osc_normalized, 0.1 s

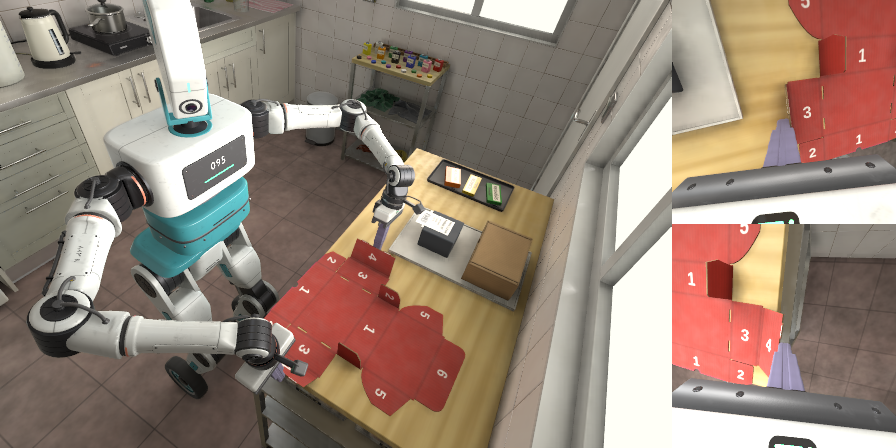R 514 -226 61, 0 23 -97, 0 -97 -23, 0. L 509 263 62, 0 -24 -97, 1 -97 24, 0. Base. Camera 782 -527 932, -35 64 -69, 84 54 8

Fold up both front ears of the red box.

[-0.001, -0.020, 0.006, -0.032, 0.005, 0.002, 1.00, 0.006, 0.017, 0.002, 0.038, 0.004, 0.001, 0.99, 0.000, 0.000, 0.000]
